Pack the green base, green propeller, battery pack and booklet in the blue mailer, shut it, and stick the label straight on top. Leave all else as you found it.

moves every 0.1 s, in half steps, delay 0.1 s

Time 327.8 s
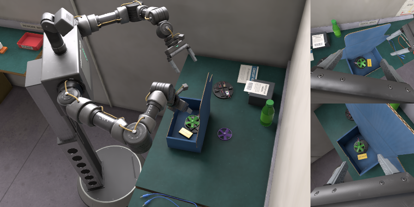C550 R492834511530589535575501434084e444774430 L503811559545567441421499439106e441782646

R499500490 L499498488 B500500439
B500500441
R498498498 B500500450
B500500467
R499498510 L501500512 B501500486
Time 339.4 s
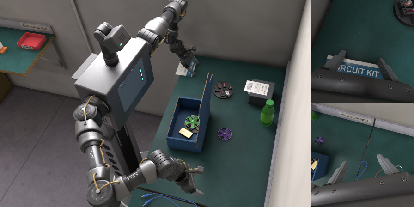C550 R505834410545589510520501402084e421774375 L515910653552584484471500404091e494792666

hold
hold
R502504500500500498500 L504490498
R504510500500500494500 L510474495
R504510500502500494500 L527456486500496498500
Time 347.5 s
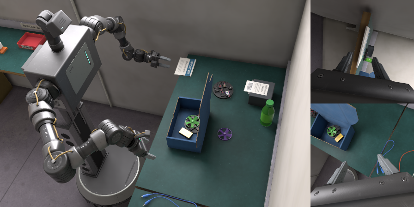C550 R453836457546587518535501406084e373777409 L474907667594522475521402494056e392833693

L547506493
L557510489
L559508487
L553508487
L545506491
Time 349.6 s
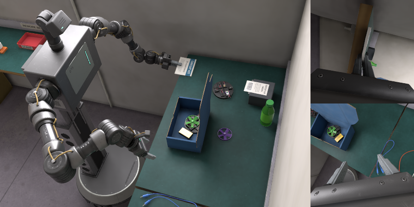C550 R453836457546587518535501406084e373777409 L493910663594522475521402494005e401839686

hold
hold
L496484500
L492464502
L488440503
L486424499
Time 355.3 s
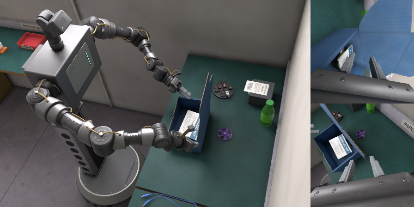C550 R502849472543579544572499431042e410784440 L505872565572535440508410457042e432836667

L543492549515532479500
L545490549519532479500
L545488545521530479500
L544486543523530477500
L544486539525530477500
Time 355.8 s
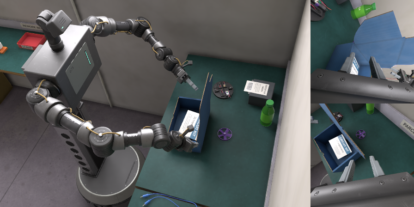C550 R502849472543579544572499431042e410785439 L514870576561533428483417447042e435826673

L546486539525528479500
L546486539525528479500
L546486543527530480500
L546486543527530480500
L546486541527530480500
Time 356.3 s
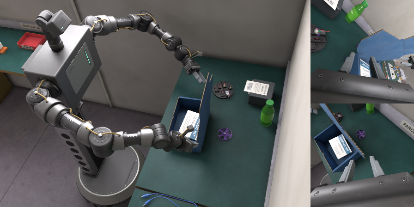C550 R502849472543578544572499431042e410785439 L525867585550539422455435439042e442817673

L544486537525528479500
R500500500 L540486534527528480500
L532484528527528484500
L527482520529528486500
L519480509529528488500
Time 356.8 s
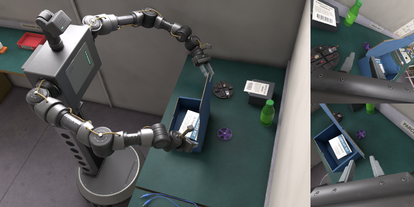C550 R502849472543578544572499431042e410785440 L535863594537550421430460441042e453804667

L514478501531528488500
L507476490533528490500
L499474484535528492500
L493472476534528494500
L490472473534526494500
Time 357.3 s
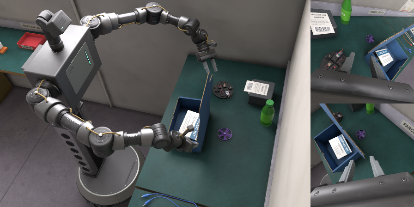C550 R502849472543578544572499431042e410785440 L538858593524567429414481452042e461791657

L490470471536526494500
L488470473536528496500
L490470473536528496500
L489470475532526496500
L493476478528520496500
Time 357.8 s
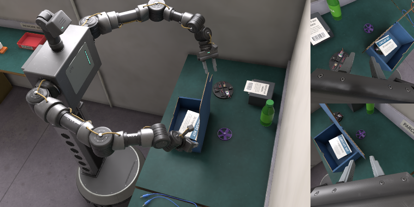C550 R502849472543578544572499431042e410785440 L535851587514584447405496469042e467777644

L495484486520514497500
L496492494
hold
hold
L500500500
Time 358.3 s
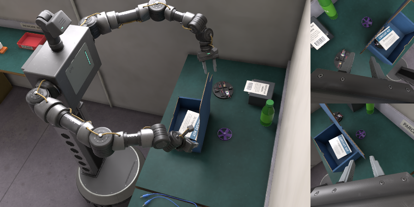C550 R502849472543578544572499431042e410785440 L534848584511589456403501477042e469773638

hold
hold
hold
L498500498
L498500498
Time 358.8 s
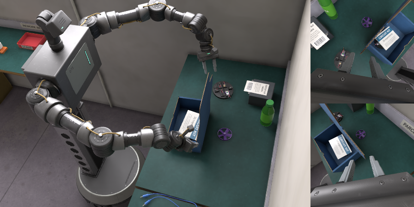C550 R502849472543578544572499431042e410785440 L534848584511589456403501477042e469773638

hold
hold
R508514508 L500516492
R515532517502500500496 L503534484500500500497
R524550528 L506554474
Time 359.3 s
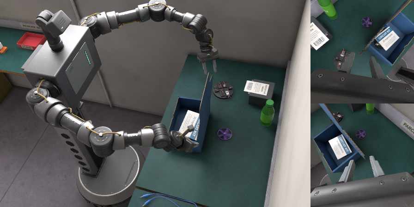C550 R503851474543578545572499431042e412786442 L534851582511589456403501477040e469775637

R530556530500500500488 L510562473500500500491
R527544526 L505552476
R515528517500500500486 L503532486500500500486
R502510506500506500500 L496510496500496498500
R490502505500512500500 L488502499500490500500
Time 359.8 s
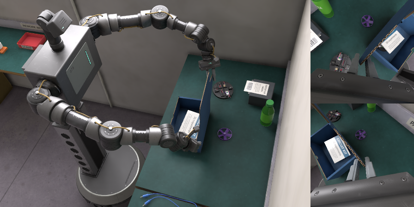C550 R508860478544578544572500430017e416791451 L536861578511589456403501477017e470781631

R479502511500522500500 L478500501500478500500
R475502517500532500500 L470500500500466500496
R471500520500540500500 L464498498500460500500
R469498524500544500495 L462498494500456500500
R470496528502546500500 L463498490498456500500
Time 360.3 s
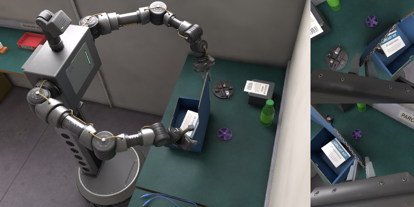C550 R502861481553579531551499414016e408796439 L529861579522589461412501452014e467783644

R472496532502546500493 L461498484498456500496
R476498533502546500500 L463498482498456502500e497500510
R480498533500546500500 L465500480500456502497
R484498537500546500500 L467500476500454500500
R488498537500546500500 L469500474500454500500
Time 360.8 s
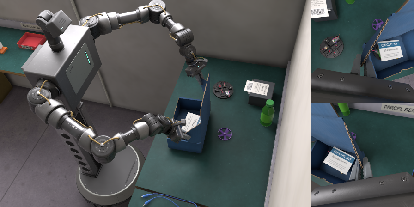C550 R497860489561579510516500401007e408800441 L520861574534589471435500424009e466784646

R492498540500544500500 L474500472500456500497
R494498530500530500500 L483500479500470500500
R497500516498514500500 L492500492502484500503
hold
hold
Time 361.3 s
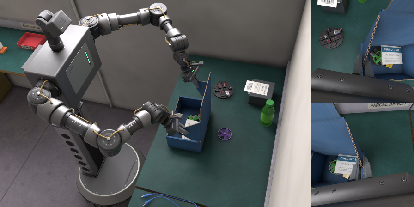C550 R496860494562579497495500400007e413801449 L517861570540589478452500412007e468784641

L500502500
hold
hold
R500500506500506500500 L496500494500494500500
R499500514500516500493 L493500488500484500492
R500500526500528500500 L487500477500472500500
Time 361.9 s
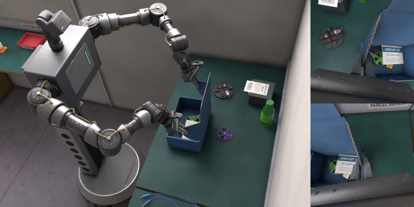C550 R496860495562579496493500400007e414802451 L516861570540589480455500411007e468785639

R502500532500536500500 L486500471500464500500
R504500530500534500500 L488500473500468500500
R503500520500526500500 L493500482500476500500
R501500512500514500500 L495500488500488500500
hold
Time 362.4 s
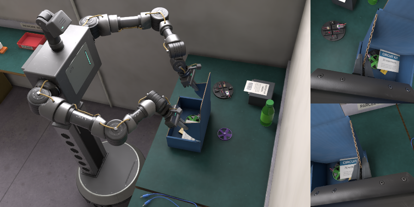C550 R496860500559579482471500404003e419802463 L514861565544589489475500403002e470785630

L498500496500500500500
hold
hold
R494506504498500492500 L492506500496502492500
R486512505495500484500 L486512501495502484500
R478522507492498471500 L476522505492502471500
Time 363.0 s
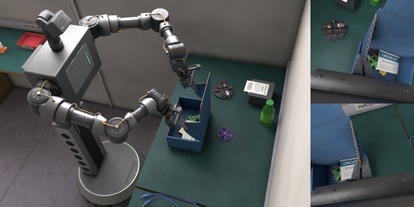C550 R496861501561576480468500405003e419804463 L513861565547587489478500402002e470787631

R471528508490498465500 L470528506490502465500
R467534510488498459500 L468534506488502459500
R469536510490498459500 L468536506488504459500
R473534508490496463500 L474534504490504463500e482542541
R475532509490494469500 L476530505492506469500e488512525
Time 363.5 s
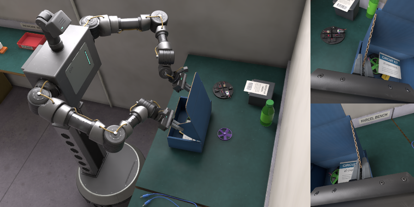C550 R489868503581553474469501405003e416806458 L507868566571568482477499403002e466798641

R480526507491494475500 L480526505495506476500e506478498
R482522503491492481500 L484522507499510482500e513460481
R488514497493490488500 L490514507503510486521e516456473
L496506506
R498502500498496498500
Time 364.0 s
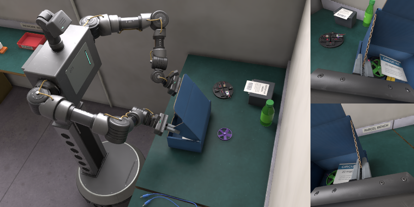C550 R486873503590536475474499403003e421798466 L504873568582553477473500404011e468791637

hold
hold
hold
hold
hold
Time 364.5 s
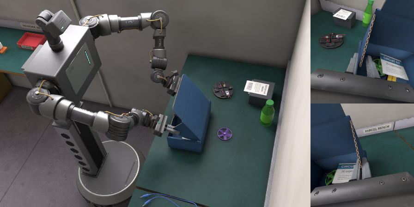C550 R485873503590535476474499403003e421798466 L504873568581553477472501404023e468792638

hold
hold
L502500502
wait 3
L486492505e497502510
L471482508e492506528
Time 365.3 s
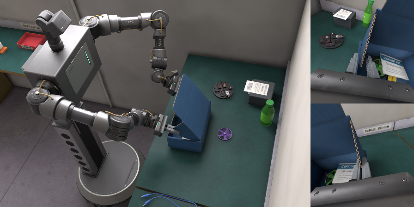C550 R485873503590536476474499403003e421798466 L503873569581553477472501404023e468792638

L457472515502502506500
L453464521503504510539
L468452532509512513500
L489444545513522513500
L513438559517532511500
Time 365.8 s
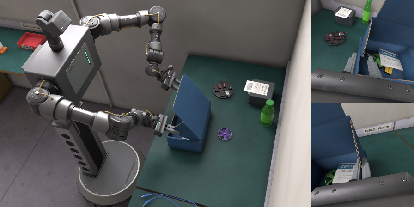C550 R485873503590536476474499403003e421798466 L495864575575560474465504406046e461795656

L526436564517538509500
L532434560518540507500
L533436550518538507500
L532436534520538505500
L531438516522538505500
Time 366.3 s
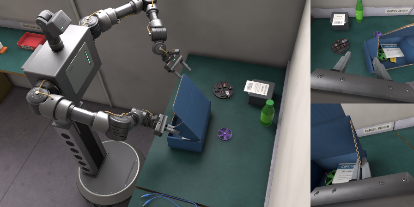C550 R486873503590536476474499403003e421798466 L502849588562569462438514423062e452779674

L528438496524538505500
L527440480526536504500
L526442467528536504500
L526442465528536504500
L526442463526534504500
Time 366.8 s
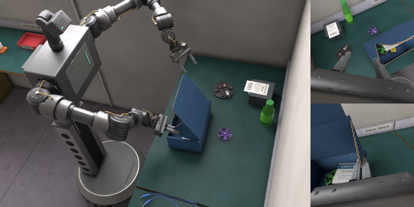C550 R486873503590536476474499403003e421798466 L509835583547579461417525450062e456767668

L526442465526534504500e526438435
L520448459528534504500
L517456453528534504500
L506474438528534504500
L498490428530532504500
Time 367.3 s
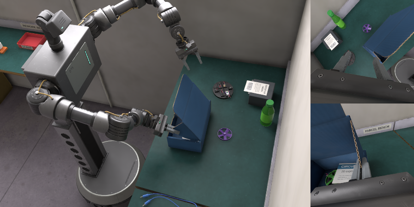C550 R486873503590536476474499403003e421798466 L513823573534588468406530482062e463754649

L489506413532530504500
L482518403532530504500
L478528397532530506500
L476530396532530506500
L471530408528526504500
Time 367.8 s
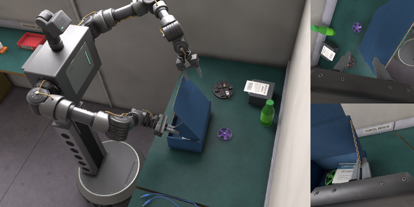C550 R486873503590536476474499403003e421798466 L509828550524596485404526513062e467750615

L464534428524522501500
L456540461516514501500
L450546491
R500500502 L453550509
L461558510
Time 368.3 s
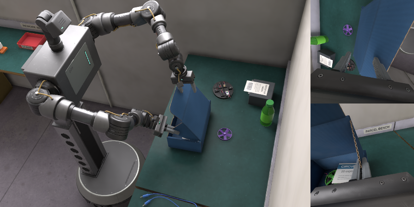C550 R485873503591534476475499403003e422798467 L500837541522597494406523526062e466753601

L474564506
L484568503
R500498500 L498564500
L508560498
L516554497
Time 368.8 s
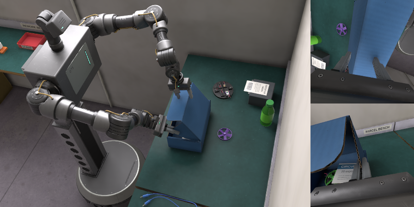C550 R485873503591534476475499403003e422798467 L497851542522597494406523526062e468761601

L520552495
L518544495500500500500
R500500500502500502521 L516534497
L510520499
hold
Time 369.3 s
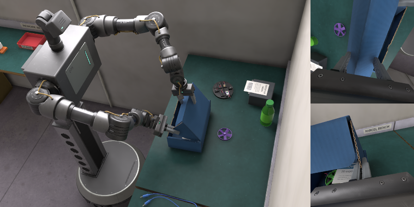C550 R485873503590536476474499403016e421798466 L501859541521598494406522527063e468767598

hold
R500500500
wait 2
R482492505
R461484508
R438478502500496504500 L504502502
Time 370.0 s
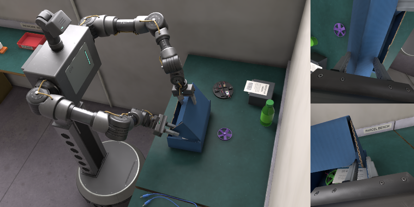C550 R485872503590536476475499403024e421798465 L501859541522597494406522527063e468768598

R428476490502494508540
R438480472503490514540 L502504502
R454488459503490516540 L498508504498500494500e502500506
R478494465503492512540 L486522507497500486500e503502514
R491500481502496506527 L473534510494500474500e506516528
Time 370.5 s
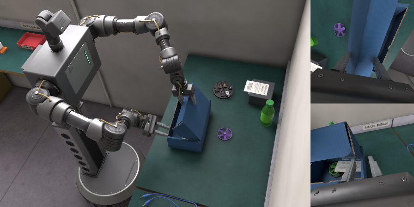C550 R470868499588544482481499402050e416794450 L500860541524597494407525526063e469768599

R500500496 L465548512490500465500e507528522
L463556514488500463500e507542512
L463562512488500463500
L467564512490500467500
L473554508495500484500
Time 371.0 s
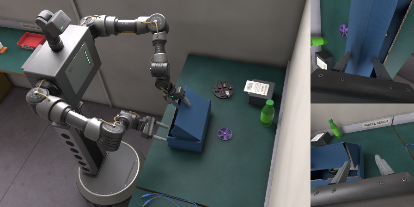C550 R469867498588545483482499402070e416792450 L492871543550586486417551523063e469777602

L479540509500500502500
L486520505507498522500
L490508505510500535500
L492500504511500543500
L492504504511500545500
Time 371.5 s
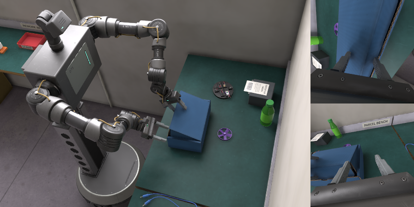C550 R469868497588545483482499402070e416792450 L488877544541590488413543525064e470778602

L490512505511498543500
L490522505512498541500
L490532505510500535500
L490536503508500527500
L494536504505500516500
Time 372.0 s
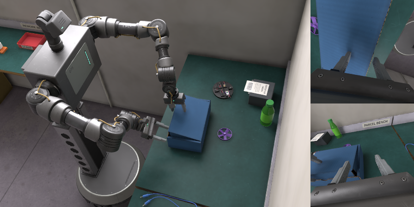C550 R469868497588545483482499402070e416792450 L485881545511599497404512527063e469781598

L496532502
L498524502502500504500
L498516502
L498510502500500502500
hold
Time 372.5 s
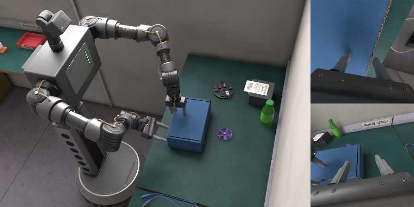C550 R469868497588545483482499402070e416792450 L485887545506600499404506527063e468785596

hold
hold
L498490502
L498476502
L500452500
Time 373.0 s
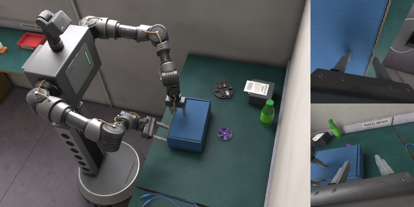C550 R469868497588546483482499402070e416792450 L484885545505600498404505527062e468784597

L502438500
L500442498
L500460500
L500480500
L500492500
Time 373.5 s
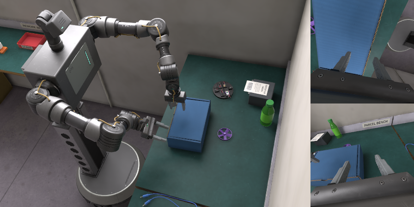C550 R469868497588545483482499402070e416792450 L485875545505600498404505527062e469776599

hold
hold
hold
B503500501
B512500504
B525500509
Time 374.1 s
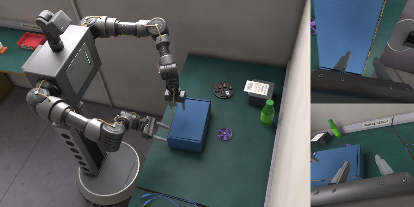C550 R470867498588545484482499402070e418792450 L485874545505600498404505527062e471776599

B538500514
B548501517
B556501520
B559501520
B560501519
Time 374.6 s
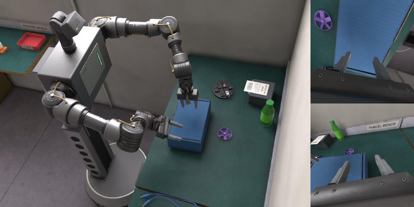C550 R496868498588546489487499401070e448792447 L508875547505600499402505521062e492776599

L498498502 B556501519
B549501517
L498498502 B540501514
B528500510
B514500504
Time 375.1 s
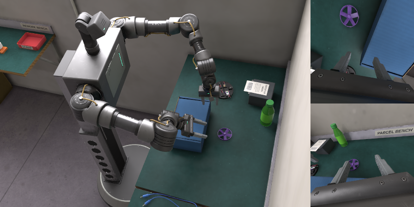C550 R523868500589546494493499400070e474792447 L532875550505600499401505516062e510776601

L490494499
hold
hold
hold
hold
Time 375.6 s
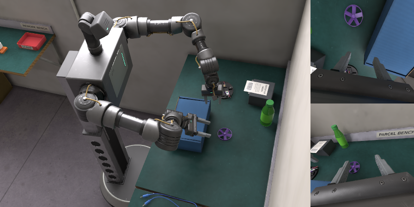C550 R525867500589545494494499400070e478792447 L534874550505600499401506515062e513776601

hold
hold
hold
hold
hold
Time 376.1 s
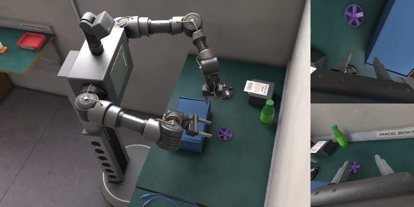C550 R526867500589545494494499400070e478792447 L535874550505600499401505515062e513776601

hold
R500502500500498502460 L506502504496494502472
R498500502500498502460 L508502508492486504500
R496500504500496504460 L511504513486476507500
R496500506500496506460 L513506517479470509500
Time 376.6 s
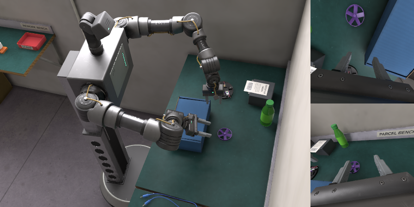C550 R526868501588546495495499400051e478792447 L536875551504600496401504509044e513778605

R496502504500494506463 L519508519477466509500
R496502504500494506500 L521506519477466509500
R496502504500494506500 L521506519477466511500
R494502504500494508500 L521504519475464511500
R494502504500494508500 L519506519475464511500
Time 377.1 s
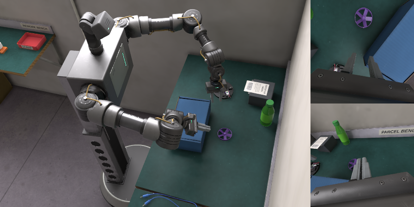C550 R525868502586551499500499400003e478789446 L540876555499598479402495482034e512783620

R496502504500494506500 L519506517475464509500
R496502504500494506500 L521506519475466509500
R496502506500494506500 L521506519477466511500
R494502506500494508500 L523506521477466511500
R494502504500494508500 L523504517477466511500
